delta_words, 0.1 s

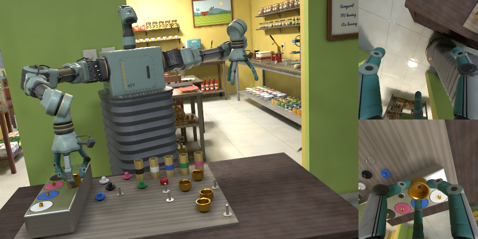R -380 398 1006, 1 100 0, -76 0 -66, 40, tips 0 -27 146, 25 15 146, -25 14 146. L 271 224 1635, -1 100 0, -53 0 -85, 142, tips 0 82 147, 71 -41 147, -71 -41 147. Base. Camera 561, -2 23 97, 100 10 0

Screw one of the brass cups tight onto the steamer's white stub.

R left 59 up 12 near 29 ccw 12 close 15t500515494i481489491m520489491 B500500500
